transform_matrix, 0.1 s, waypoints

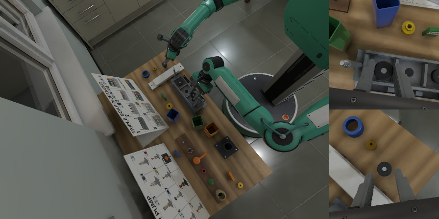R 629 -394 91, 42 -26 -87, -53 -85 0, 35. L 603 -87 126, 50 7 -87, 14 -99 0, 30. Camera 760 226 958, 2 -35 -94, -90 41 -17
right matrix: 0.742 -0.526 0.416 0.629 -0.459 -0.851 -0.256 -0.394 0.489 -0.001 -0.873 0.091; gripper: 0.035
left matrix: 0.858 0.136 0.495 0.603 0.119 -0.991 0.065 -0.087 0.500 0.003 -0.866 0.126; gripper: 0.030

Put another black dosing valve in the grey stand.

right matrix: 0.742 -0.526 0.416 0.628 -0.459 -0.851 -0.257 -0.393 0.489 0.000 -0.872 0.091
left matrix: 0.858 0.136 0.495 0.603 0.119 -0.991 0.066 -0.085 0.499 0.003 -0.866 0.126; gripper: 0.021
